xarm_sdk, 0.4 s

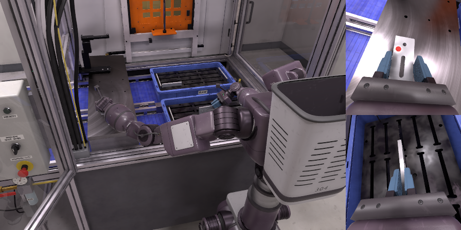R 702 23 886, 0 80 -60, 100 0 0, 9. L 709 712 983, 83 8 -56, 10 -99 1, 50. Camera -674 629 1922, 77 -19 -60, -22 -97 1
right.set_servo_cartesian([701.5, 23.3, 885.7, 179.8, -52.8, 90.4])
right.set_gripper_position(84)
left.set_servo_cartesian([709.1, 712.5, 982.9, 178.5, -56.3, 7.2])
left.set_gripper_position(453)

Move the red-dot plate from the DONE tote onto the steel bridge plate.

right.set_servo_cartesian([701.5, 23.3, 880.7, 179.6, -52.8, 90.5])
right.set_gripper_position(0)
left.set_servo_cartesian([708.8, 712.3, 978.8, 178.4, -55.9, 7.3])
left.set_gripper_position(688)
